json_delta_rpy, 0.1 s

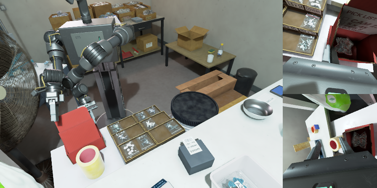R 690 -76 1086, 73 6 -68, -63 -35 -70, 60. L 570 37 910, 62 34 -70, 48 -88 -1, 2. Base. Camera 1217 359 1618, -78 -3 -62, 3 100 -8

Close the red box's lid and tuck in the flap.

{"right": {"position": {"x": -3.9, "y": -2.5, "z": -4.6}, "rotation": {"roll": 0.0, "pitch": 0.2, "yaw": 0.0}}, "left": {"grip": 0.00}}
